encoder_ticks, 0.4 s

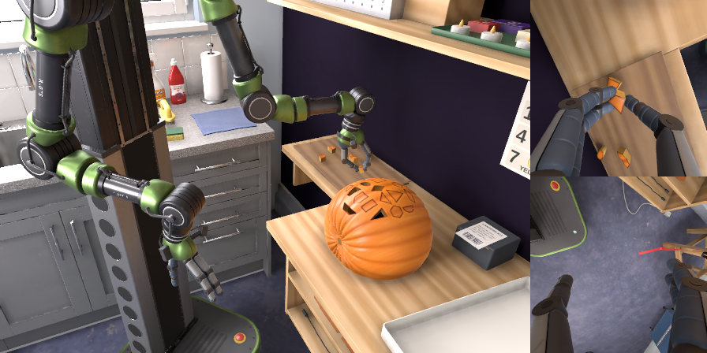R joints -7 -31 117 5 -107 16, 258 -203 67, 30 -6 -95, 94 -14 31, 126, tips 0 -75 146, 12 74 147, -12 74 147. L joints 40 11 82 -2 -110 -22, 458 499 93, 40 5 -92, -86 -33 -39, 9, tips 0 15 145, 12 -11 147, -12 -12 147. Torso joints 815. Base. Camera 729 -716 778, -40 76 -52, 88 47 -1
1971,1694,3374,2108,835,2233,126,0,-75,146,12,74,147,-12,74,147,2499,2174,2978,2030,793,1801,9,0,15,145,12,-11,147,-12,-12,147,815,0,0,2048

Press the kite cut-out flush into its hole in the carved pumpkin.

1971,1694,3374,2108,835,2233,126,0,-75,146,12,74,147,-12,74,147,2468,2140,3033,2353,799,2298,0,0,7,142,12,-5,144,-12,-4,144,815,0,0,2048
